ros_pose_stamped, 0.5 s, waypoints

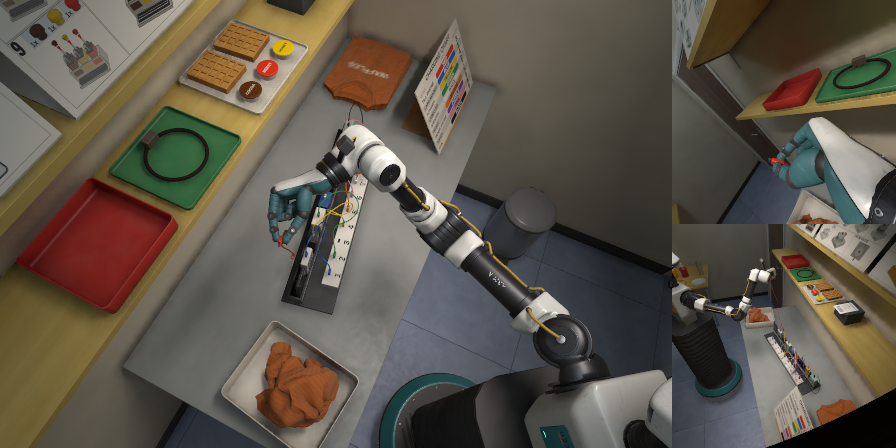R 518 -446 634, 37 85 -37, 92 -39 2, 0, tips 16 38 124, 16 55 125, 6 45 63, -10 43 56, -22 42 51. Base. Camera 492 -98 1352, -10 -44 -89, -98 18 2
pose: {position: {x: 0.5178, y: -0.4462, z: 0.6336}, orientation: {x: -0.689, y: -0.461, z: -0.471, w: 0.302}}
gripper: {position: 0.0000}
thumb: {thumb_x: 0.0164, thumb_y: 0.0376, thumb_z: 0.1243}
index: {index_x: 0.0163, index_y: 0.0545, index_z: 0.1253}
middle: {middle_x: 0.0065, middle_y: 0.0450, middle_z: 0.0632}
ring: {ring_x: -0.0101, ring_y: 0.0431, ring_z: 0.0562}
little: {little_x: -0.0219, little_y: 0.0418, little_z: 0.0514}
base: {forward: 0.0000, left: 0.0000, turn_left: 0.000}

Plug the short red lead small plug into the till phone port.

pose: {position: {x: 0.4732, y: -0.4176, z: 0.6625}, orientation: {x: -0.679, y: -0.499, z: -0.437, w: 0.315}}
thumb: {thumb_x: 0.0174, thumb_y: 0.0503, thumb_z: 0.1201}
index: {index_x: 0.0181, index_y: 0.0416, index_z: 0.1207}
middle: {middle_x: 0.0064, middle_y: 0.0449, middle_z: 0.0636}
ring: {ring_x: -0.0102, ring_y: 0.0432, ring_z: 0.0556}
little: {little_x: -0.0219, little_y: 0.0418, little_z: 0.0503}
base: {forward: 0.0000, left: 0.0001, turn_left: -0.001}
